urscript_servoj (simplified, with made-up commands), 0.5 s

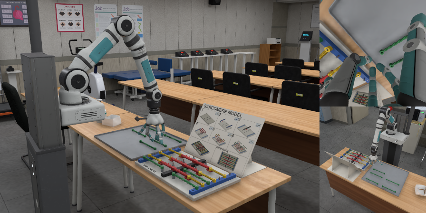R joints -1 40 120 -5 20 1, 494 3 805, 0 -3 -100, 100 8 0, 19, tips 0 -17 146, 111 -36 131, 10 14 146, -10 14 146, -113 -36 129. Torso joints 712. Base. Camera -332 -1441 1404, 50 83 -24, 86 -51 -1
servoj([-0.0208, 0.7001, 2.0927, -0.0803, 0.3479, 0.0144])
rq_move(225)
set_thumb([0.000, -0.017, 0.146])
set_index([0.111, -0.036, 0.131])
set_middle([0.010, 0.014, 0.146])
set_ring([-0.010, 0.014, 0.146])
set_little([-0.113, -0.036, 0.129])
set_torso([0.712])
set_base([0.000, 0.000, 0.0000])

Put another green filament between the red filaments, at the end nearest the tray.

servoj([-0.2745, 0.7898, 1.9967, -0.1414, 0.3620, 0.3199])
rq_move(224)
set_index([0.113, -0.037, 0.130])
set_little([-0.112, -0.036, 0.130])
set_base([0.000, 0.000, 0.0001])
